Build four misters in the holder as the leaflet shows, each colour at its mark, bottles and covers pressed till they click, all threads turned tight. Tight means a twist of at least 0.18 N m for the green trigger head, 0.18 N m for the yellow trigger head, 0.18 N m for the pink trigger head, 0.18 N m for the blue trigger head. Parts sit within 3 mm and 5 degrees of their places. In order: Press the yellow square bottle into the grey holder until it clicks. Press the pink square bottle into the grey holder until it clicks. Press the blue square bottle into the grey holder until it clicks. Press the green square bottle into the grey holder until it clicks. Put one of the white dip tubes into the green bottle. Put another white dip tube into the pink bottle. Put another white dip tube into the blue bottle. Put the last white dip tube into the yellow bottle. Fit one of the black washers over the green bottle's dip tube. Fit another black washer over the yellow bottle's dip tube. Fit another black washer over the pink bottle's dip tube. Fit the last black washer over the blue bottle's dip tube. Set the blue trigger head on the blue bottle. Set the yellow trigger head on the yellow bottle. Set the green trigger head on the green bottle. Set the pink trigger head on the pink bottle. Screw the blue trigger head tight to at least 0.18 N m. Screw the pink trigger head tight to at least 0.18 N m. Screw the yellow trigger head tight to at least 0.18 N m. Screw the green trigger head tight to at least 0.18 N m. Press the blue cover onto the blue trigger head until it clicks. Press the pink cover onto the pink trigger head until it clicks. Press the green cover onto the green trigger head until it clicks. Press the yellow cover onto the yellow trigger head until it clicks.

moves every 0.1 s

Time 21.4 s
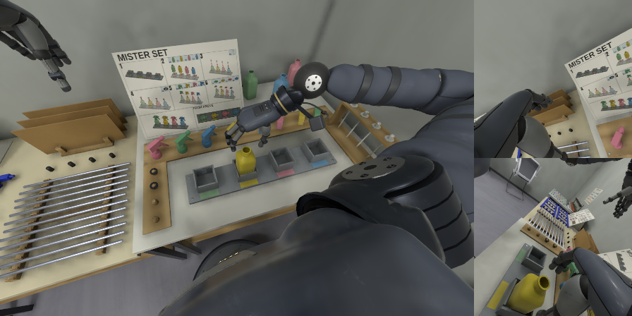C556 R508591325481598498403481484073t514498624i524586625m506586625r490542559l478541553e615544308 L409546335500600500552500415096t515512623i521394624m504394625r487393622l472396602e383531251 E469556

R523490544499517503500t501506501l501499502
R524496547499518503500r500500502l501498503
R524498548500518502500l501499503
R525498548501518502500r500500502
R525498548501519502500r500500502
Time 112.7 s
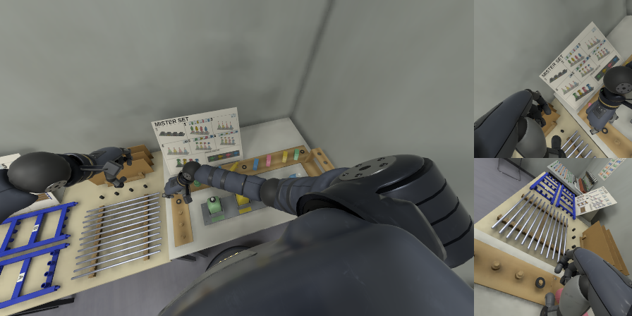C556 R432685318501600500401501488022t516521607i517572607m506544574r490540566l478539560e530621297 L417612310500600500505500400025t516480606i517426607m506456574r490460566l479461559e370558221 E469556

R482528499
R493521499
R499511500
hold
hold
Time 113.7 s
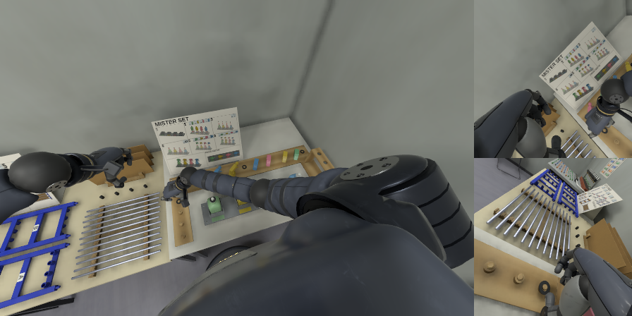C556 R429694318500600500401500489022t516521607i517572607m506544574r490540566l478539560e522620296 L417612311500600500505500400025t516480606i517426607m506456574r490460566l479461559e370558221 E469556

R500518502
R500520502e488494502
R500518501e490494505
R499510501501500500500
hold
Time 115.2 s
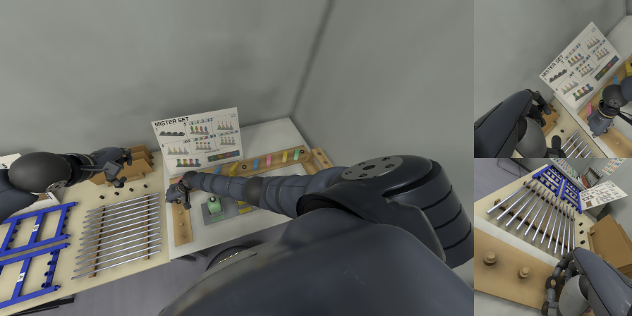C556 R429702319500600500401500489011t517527607i518563608m506544574r490540566l478539560e517617297 L417612311500600500505500400025t516480606i517426607m506456574r490460566l479461559e369558221 E469556

Rt500501499i500498499m500500499l501500499
Rt501503498i501497498m500500497r500500497l501500497
hold
Rt500504498i501495498m500500497r500500497l500500497
Rt500503499m500500497r500500497l500500498
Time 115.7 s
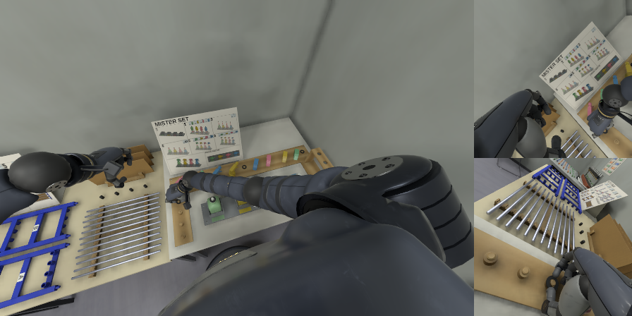C556 R429702319500600501401500489010t518529606i518563608m507544571r490540563l479539556e517617297 L417612311500600500505500400025t516480606i517426607m506456574r490460566l479461559e369558221 E469556

Rm500500497l500500498
Rm500500497r500501497l500501498
R501499500
R500490500m500500498l500501499
R500478499
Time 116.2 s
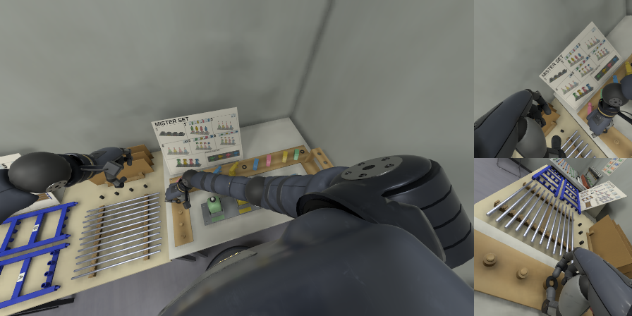C556 R429699319500600501401500489010t518529607i518563608m507544567r490541559l478540554e519618298 L417612311500600500505500400025t516480606i517426607m506456574r490460566l479461559e370558221 E469556

R502462499t499502498r500501499l500501499
R507452500500501500500
R513449500500503500500
R520451500499505500500
R529456500499508500500
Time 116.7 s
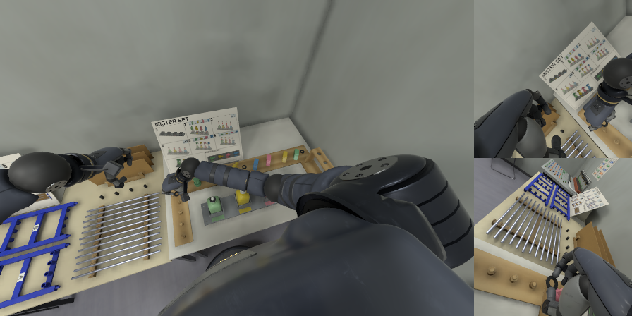C556 R435673319499600501400499494009t518529606i518563608m507544566r490542559l478541553e534620301 L417612311500600500505500400025t516480606i517426607m506456574r490460566l479461559e370558221 E469556

R538463501499510500500
R546473501500511500500
R551482501500513499500
R554492501499514499500
R555499501499514500500
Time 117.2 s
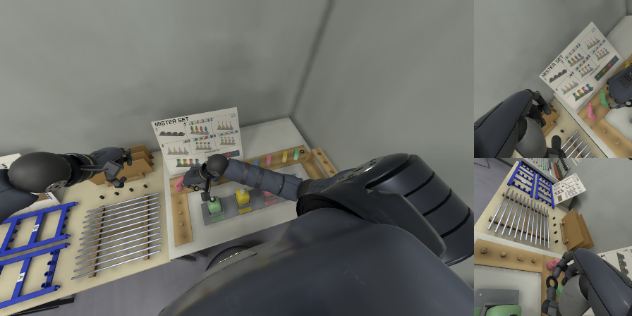C556 R462662319499600501402499518009t518529606i518563608m507544566r490542559l478541553e559622297 L417612311500600500505500400025t516480606i517426607m506456574r490460566l479461559e369558221 E469556

R555503501500514500500
R555505501500514499500
R555506501500514499500
R554505502500514500500
R553505502500513500500
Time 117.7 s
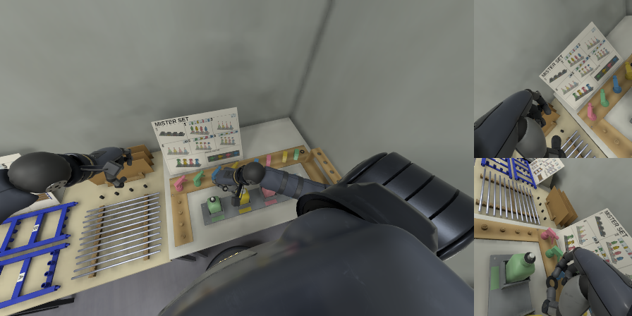C556 R491665320499600501410499543009t518529606i518563608m507544566r490542559l478541553e587616285 L417612311500600500505500400025t516480606i517426607m506456574r490460566l479461559e369558221 E469556

R550505501500512499500
R539504500500510499500
R527503500500507500500
R514502501500504499500
hold
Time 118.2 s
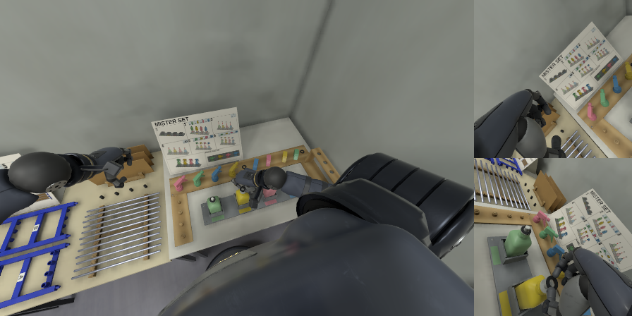C556 R507666320500600501417500555009t518529606i518563608m507544566r490542559l478541553e601608277 L417612311500600500505500400025t516480606i517426607m506456574r490460566l479461559e369558221 E469556

R499500500
hold
hold
R501503500
R501507500
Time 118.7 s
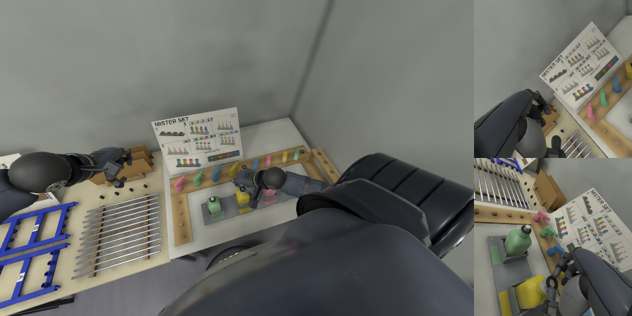C556 R507667321500600501417500555009t518529606i518563608m507544566r490542559l478541553e601608277 L417612311500600500505500400025t516480606i517426607m506456574r490460566l479461559e369558221 E469556

R500509500
R500508500
R500508501
R500508500
hold
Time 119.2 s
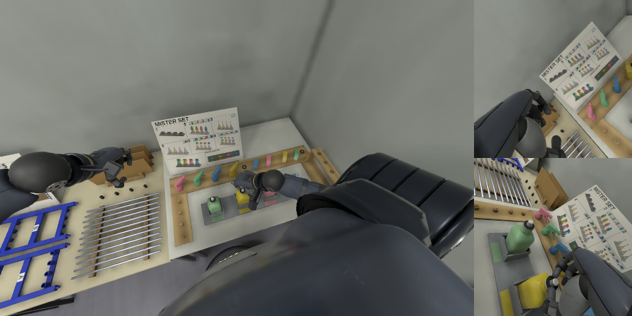C556 R507671321500600501416500555010t518529606i518563608m507544566r490542559l478541553e600609276 L417612311500600500505500400025t516480606i517426607m506456574r490460566l479461559e369558221 E469556

hold
Rt499501499i501495498
R500500500t500501500i500498499
R500499500t500499500i500501500
R501497500t500498500i500502500
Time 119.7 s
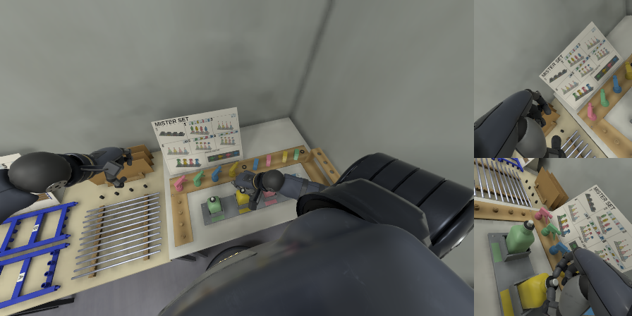C556 R507671320501600501416500555010t517529607i518564608m507544566r490542559l478541553e600609276 L417612311500600500505500400025t516480606i517426607m506456574r490460566l479461559e370558221 E469556

R501490503t500496501i500504500
R501485508500501501500t499493501i499508500m500500502r500500502l500500501
R501494523500502501500t499494500m500500505r500500503
R502508538500504500500m500500506r500500504l501497503
R503516547500505500500t500499499m500500505l501498504
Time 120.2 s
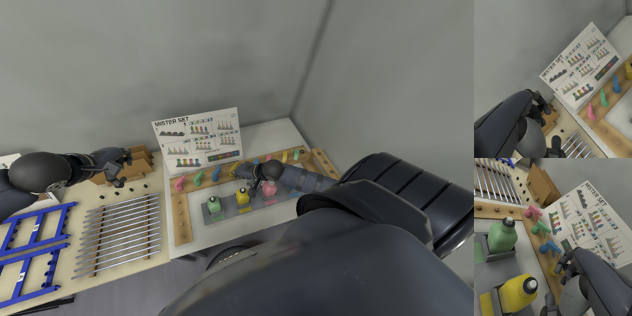C556 R508670333500600501419500559022t517521607i517572608m507544572r490542562l479539555e599609282 L417612311500600500505500400025t516480606i517426607m506456574r490460566l479461559e369558221 E469556

R503520547500505500500l500499502
R503521546500504500500m500500502r500500502l500500502
R503521545500504500500l500500502
R504522545500505500500
R503524544500505500500r500499501l500500502
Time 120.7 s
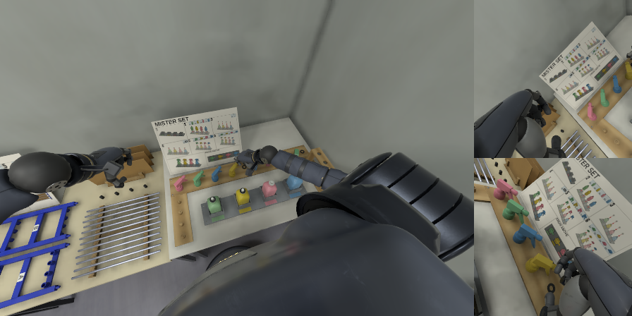C556 R510682358500600500424500565022t517521606i517572608m507544574r490542564l478539559e589611294 L417612311500600500505500400025t516480606i517426607m506456574r490460566l479461559e369558221 E469556

R503528540501504500500
R502530533501503500500r500499501
R501527519r500499501
R501521508501501500500
R501511502
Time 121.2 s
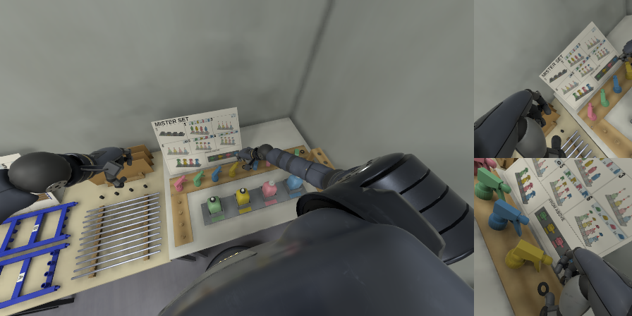C556 R511696370500600500427500568022t517521606i517572608m507544574r490540566l478539560e578614301 L417612310500600500505500400025t516480606i517426607m506456574r490460566l479461559e370558221 E469556

R501503500
hold
hold
R500506500
R500512500
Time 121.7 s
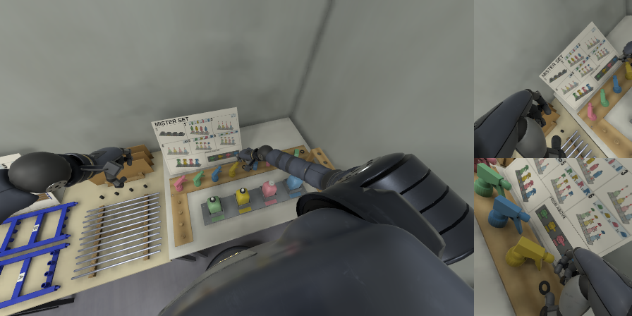C556 R511698370500600500427500568022t517521606i517572608m507544574r490540566l478539560e577614301 L417612311500600500505500400025t516480606i517426607m506456574r490460566l479461559e369558221 E469556

R500515500
R500514500
R501514500
R501512500
R501507500
